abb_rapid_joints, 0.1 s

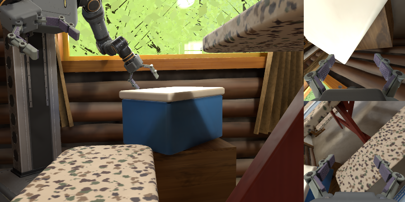R joints 8 23 106 43 -61 -169, 613 -230 768, 73 35 -59, 10 -90 -42, 106. L joints -43 39 138 -9 -90 -35, 284 391 658, 25 55 -80, -83 -31 -47, 106. Torso joints 547. Camera 1154 -510 696, -68 73 -10, 73 68 -2
T_ROB_R: MoveAbsJ [8.2,23.3,105.8,42.8,-61.3,-168.9], vmax, fine, tool0;
T_ROB_R: g_MoveTo 106.0;
T_ROB_L: MoveAbsJ [-42.6,39.1,137.5,-9.0,-90.4,-35.0], vmax, fine, tool0;
T_ROB_L: g_MoveTo 106.0;
Set_torso [547.1];

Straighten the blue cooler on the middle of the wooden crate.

T_ROB_R: MoveAbsJ [8.3,23.2,105.8,42.7,-61.3,-169.0], vmax, fine, tool0;
T_ROB_L: MoveAbsJ [-48.1,28.7,138.2,-15.9,-86.5,-19.0], vmax, fine, tool0;
